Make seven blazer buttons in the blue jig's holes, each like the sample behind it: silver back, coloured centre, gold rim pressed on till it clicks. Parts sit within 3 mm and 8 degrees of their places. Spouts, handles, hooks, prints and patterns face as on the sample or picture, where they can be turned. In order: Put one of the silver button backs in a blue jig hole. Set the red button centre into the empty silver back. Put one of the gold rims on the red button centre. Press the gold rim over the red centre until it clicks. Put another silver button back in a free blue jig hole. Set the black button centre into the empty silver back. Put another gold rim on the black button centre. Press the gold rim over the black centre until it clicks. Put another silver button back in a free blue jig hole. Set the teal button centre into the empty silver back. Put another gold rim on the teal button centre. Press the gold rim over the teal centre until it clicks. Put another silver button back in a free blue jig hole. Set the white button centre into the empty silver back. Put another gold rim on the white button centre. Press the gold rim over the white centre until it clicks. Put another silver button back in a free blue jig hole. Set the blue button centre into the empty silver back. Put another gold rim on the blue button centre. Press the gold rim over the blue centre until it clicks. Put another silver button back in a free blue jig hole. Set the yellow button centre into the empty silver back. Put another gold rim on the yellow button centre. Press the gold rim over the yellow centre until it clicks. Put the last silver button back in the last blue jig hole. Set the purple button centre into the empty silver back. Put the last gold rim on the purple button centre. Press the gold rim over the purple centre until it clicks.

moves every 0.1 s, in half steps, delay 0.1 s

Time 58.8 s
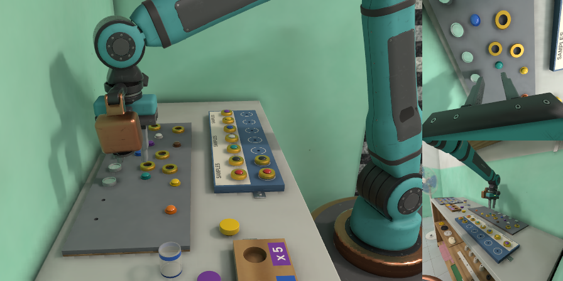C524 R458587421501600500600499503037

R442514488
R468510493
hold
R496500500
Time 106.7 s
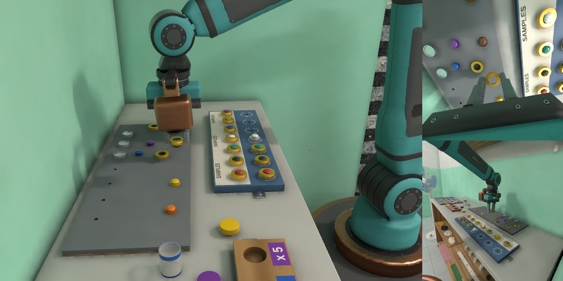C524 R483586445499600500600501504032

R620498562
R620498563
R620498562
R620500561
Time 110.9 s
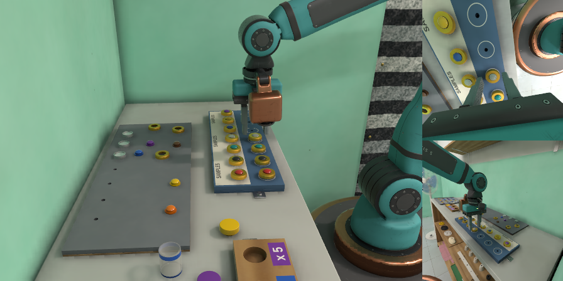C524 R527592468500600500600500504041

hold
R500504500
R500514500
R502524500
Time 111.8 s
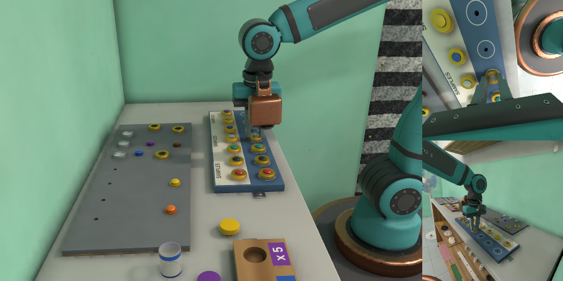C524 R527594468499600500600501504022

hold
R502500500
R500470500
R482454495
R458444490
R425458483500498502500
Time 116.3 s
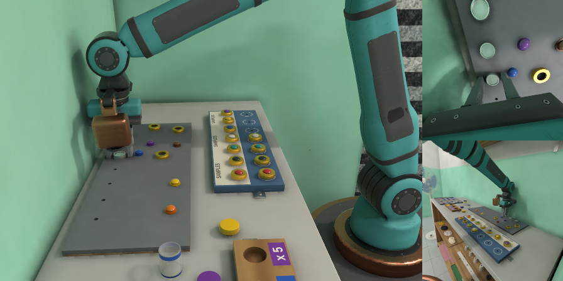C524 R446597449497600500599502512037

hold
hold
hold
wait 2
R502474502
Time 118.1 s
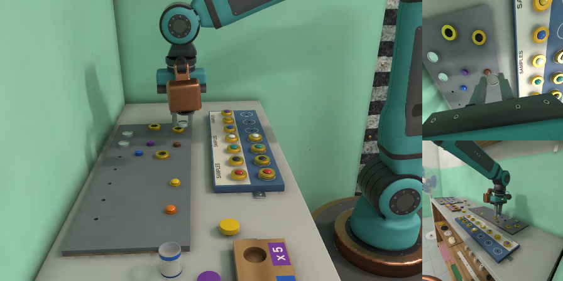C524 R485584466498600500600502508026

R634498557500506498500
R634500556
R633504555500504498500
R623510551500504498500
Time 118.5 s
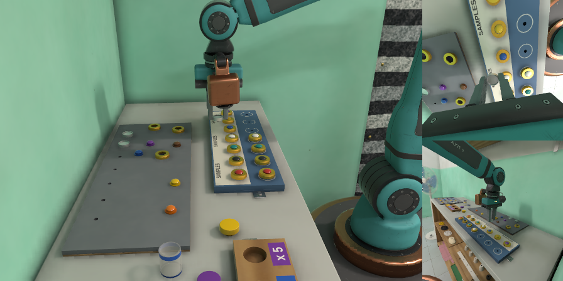C524 R507585475499600499600501506026

R610514544
R586518534502504498500
R563520525
R535514515
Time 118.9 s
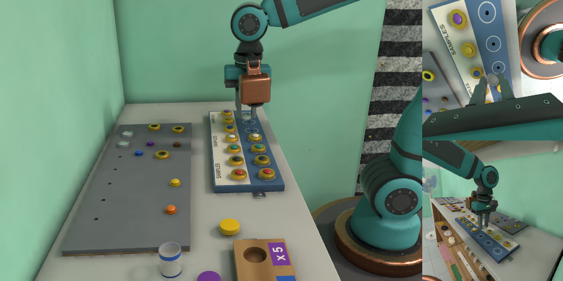C524 R523587482499600500600501504026

hold
hold
R504500500
hold
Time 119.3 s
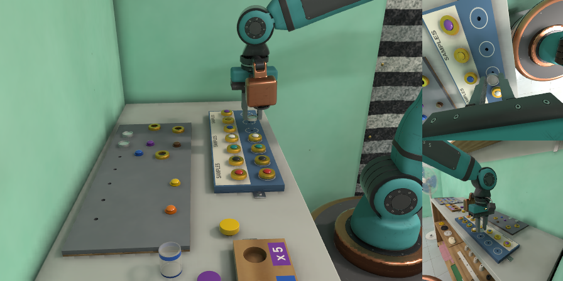C524 R526589483500600500600500503026

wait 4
R500498498
hold
hold
hold
R502514500
R502530500
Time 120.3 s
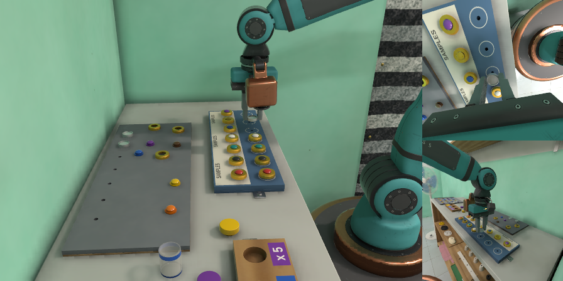C524 R526589483500600500600500503026

R502538500
R502536500
R502526500
R502518500
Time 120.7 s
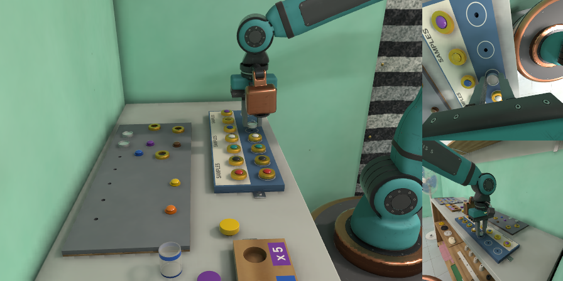C524 R526594483500600500600500503026

R502510500
hold
hold
R500500500500500500511
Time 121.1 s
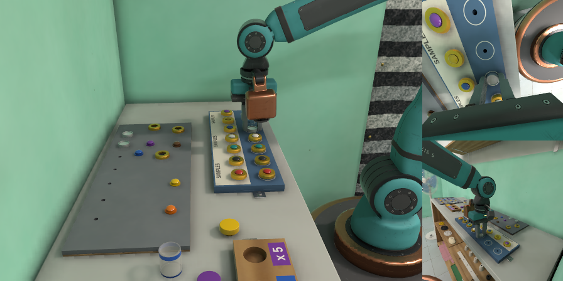C524 R526596483500600500600500503026

hold
hold
hold
R502494500
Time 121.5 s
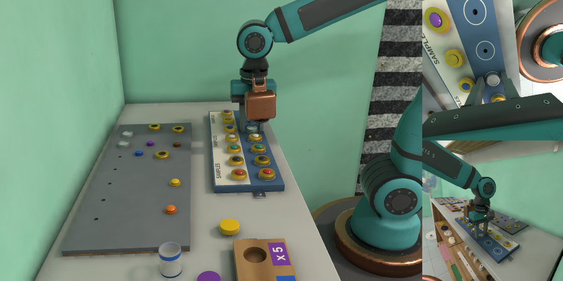C524 R526597483500600500600500503037

R502480500
R498462498
R482448489
R459444479
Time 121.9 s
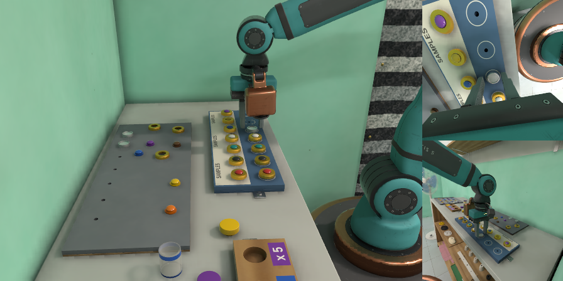C524 R526593483500600500600500503037

R425454466
R399468453500500500489
R382482446
R374492442
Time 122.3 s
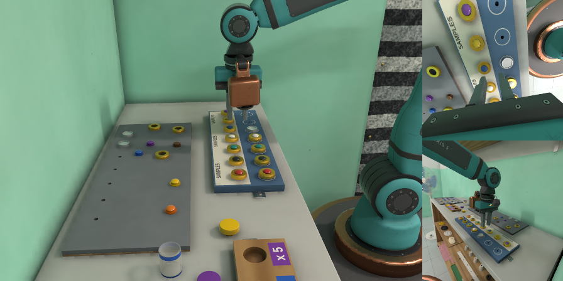C524 R514586477500600500600500503026

R372496440
R370498440
R370498440
R370500440
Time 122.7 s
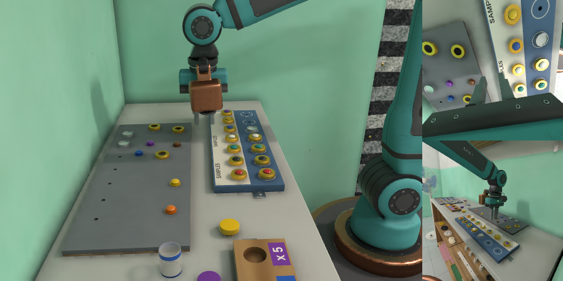C524 R493586468500600501600500503026

R372500440
R374502440
R382504444
R393508451
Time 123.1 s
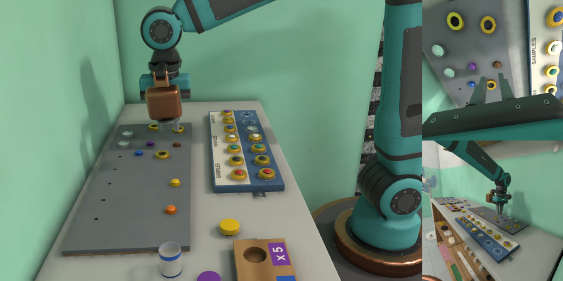C524 R472586458500600501600500503026

R417510463
R443512474
R468508485
hold
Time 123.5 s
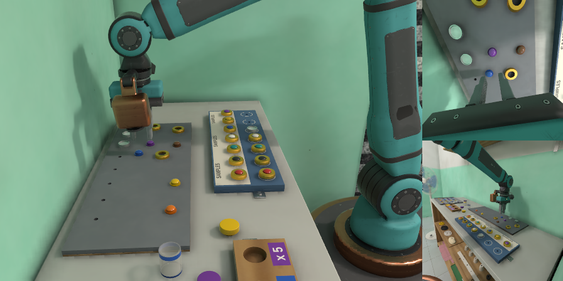C524 R459588452500600500600500503026

hold
R500498500
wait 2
R500516502
R498532502
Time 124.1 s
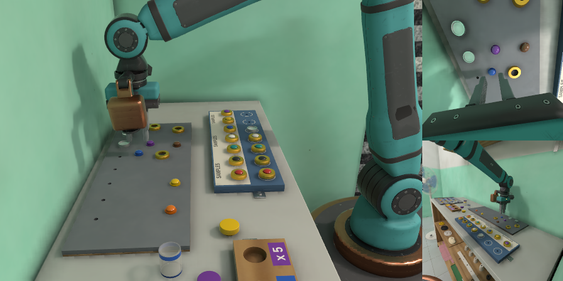C524 R457589452500600500600500503026

R498542502
R500538502
R500526502
R502518502
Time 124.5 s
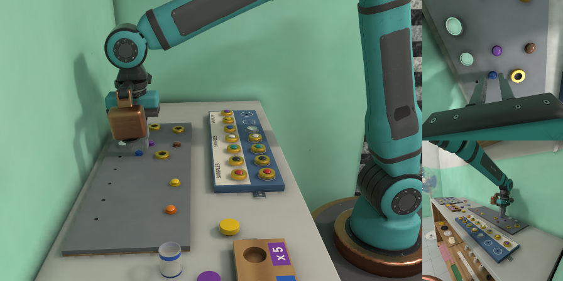C524 R457594452500600500600500503026

hold
hold
hold
R502498500500500500495
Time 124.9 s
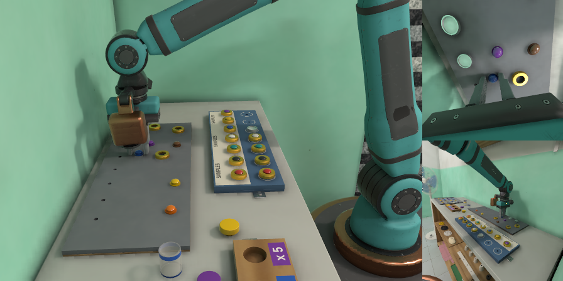C524 R457597452500600500600500503026

hold
R502498500500500500495
hold
R502496502500500500495
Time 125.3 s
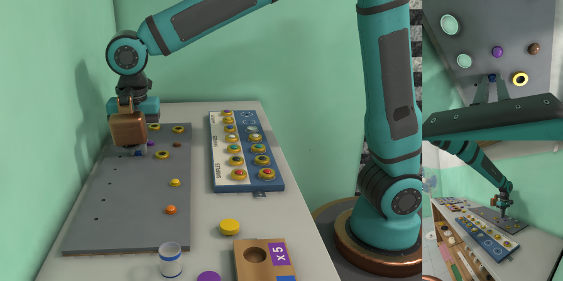C524 R457597452500600500600500503017

hold
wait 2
R502498500498500500495
hold
R502486500
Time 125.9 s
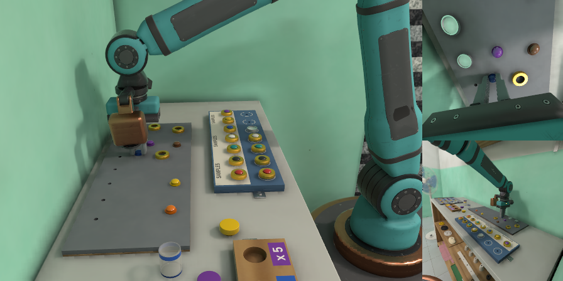C524 R457597452500600500600500503015

R502462502500500500500
R512444506
R534438515
R563448528
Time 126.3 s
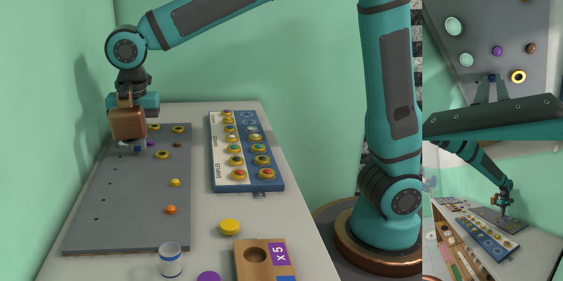C524 R457593452500600500600500503015

R593462541
R616476552
R628486558
R632494560
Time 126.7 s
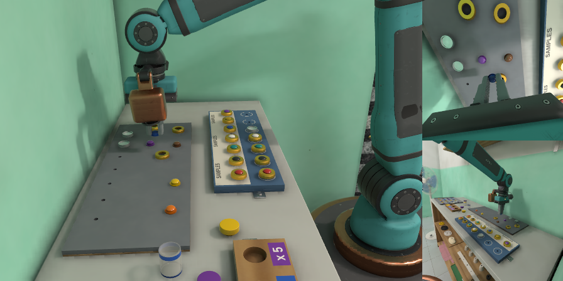C524 R469586457500600500600500503015

R634496558
R634498559
R634498558
R634500559
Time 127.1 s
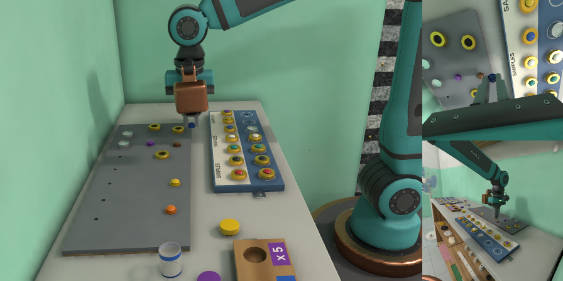C524 R490586467500600500600500503015

R634500558
R628504556
R618506552
R599510543
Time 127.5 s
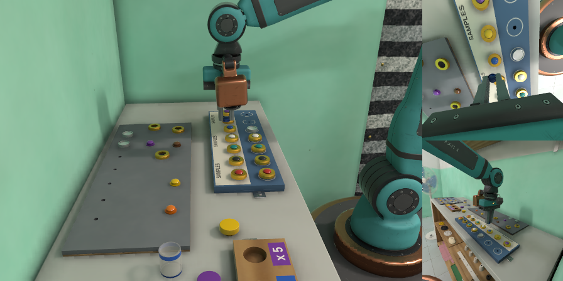C524 R512586476500600499600500503015

R575512533
R549510520
R526506511
hold
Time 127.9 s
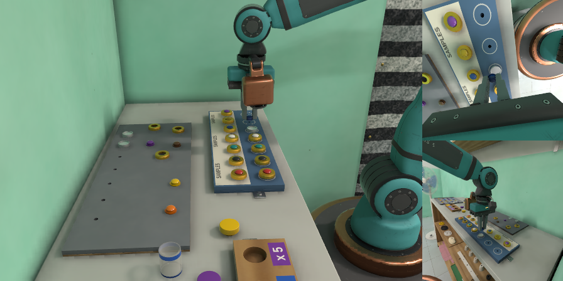C524 R525588482500600500600500503015

hold
hold
R504512500
R504526500
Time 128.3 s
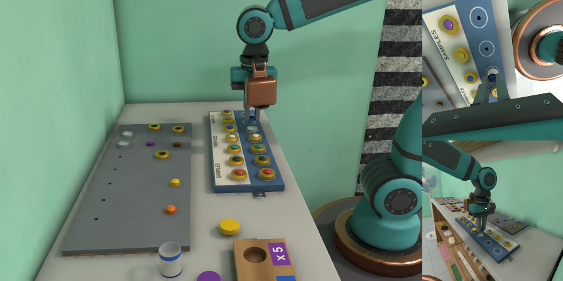C524 R526588483500600500600500503015

R504532500
R502530500
R502520500
R502514500
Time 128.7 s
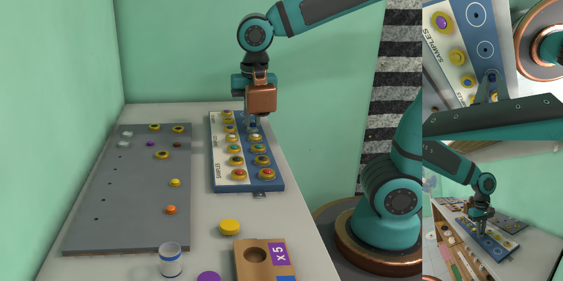C524 R527593483500600500600500503015

R502508500
hold
hold
hold
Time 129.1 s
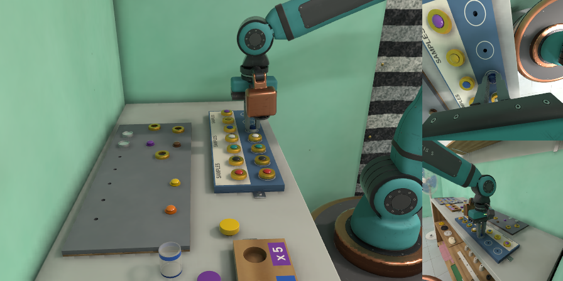C524 R527595483500600500600500503015

R502500498500500500511
hold
hold
hold
R502490500
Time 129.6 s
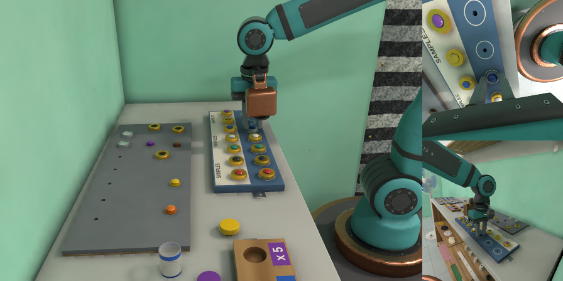C524 R527595483500600500600500503026

R502472500
R490458494
R473452483
R443458464
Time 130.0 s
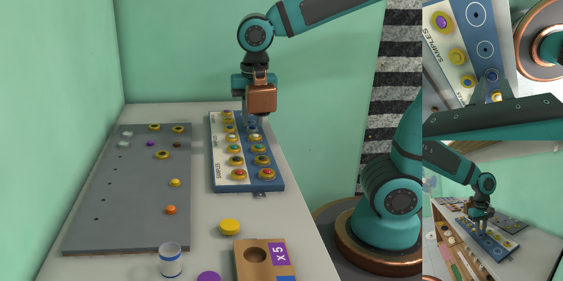C524 R526592483500600500600500503026

R416470447
R394480435500500500517
R384490426
R380494422
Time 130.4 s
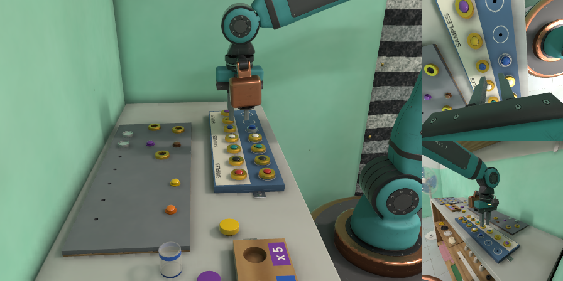C524 R515586476500600500600500503030

R378496422
R378500422
R378502422
R382504426
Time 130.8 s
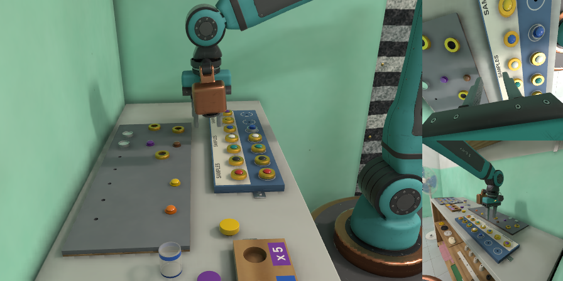C524 R495586463501600500600499503043

R392508433
R410512445
R433514458
R459510473
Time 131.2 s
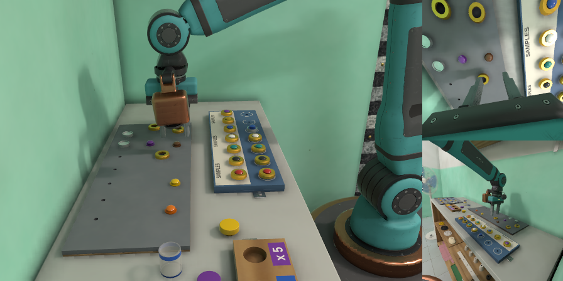C524 R477587452501600500600499503043

R480506485
hold
hold
hold
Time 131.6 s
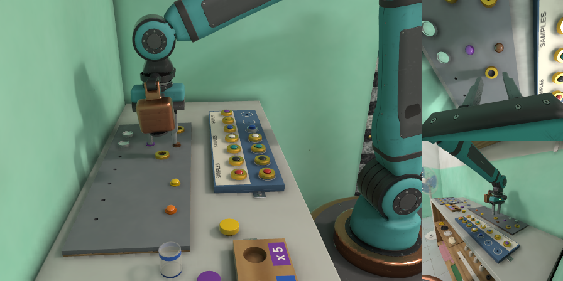C524 R472589449500600500600500503043

R498516502
R498532502
R498542502
R500536502
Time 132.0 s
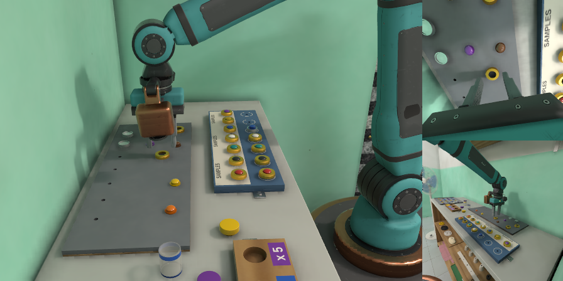C524 R471592449500600500600500503043

R502528502
R502518502
R500510500
hold
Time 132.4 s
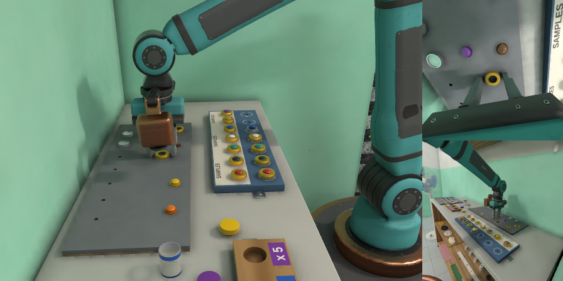C524 R471597449500600500600500503043

R502500500
R502498502500500500460
R502498502500500500460
R502498502500500500460
